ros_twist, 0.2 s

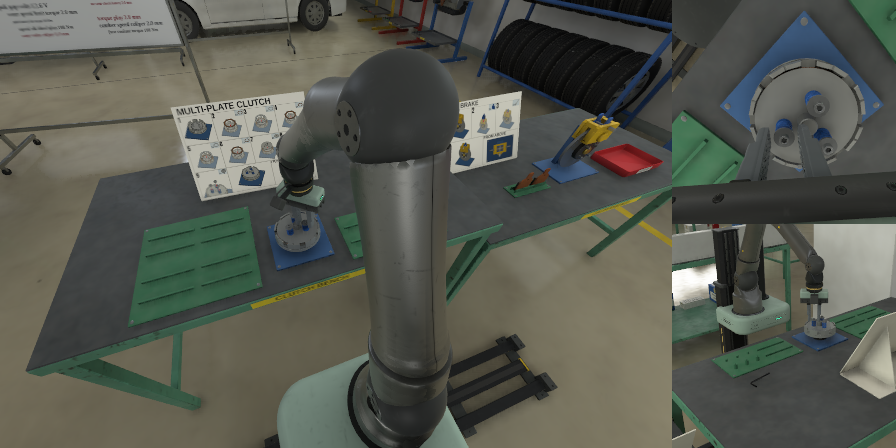R 486 45 91, 0 0 -100, 65 76 0, 27. Base. Camera 6 124 626, 62 -22 -75, -34 -94 0

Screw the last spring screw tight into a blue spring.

twist: {linear: {x: 0.000, y: 0.000, z: 0.000}, angular: {x: 0.00, y: 0.00, z: 0.02}}
gripper: {position: 0.027}
cmd_vel: {linear: {x: 0.000, y: 0.000}, angular: {z: 0.00}}
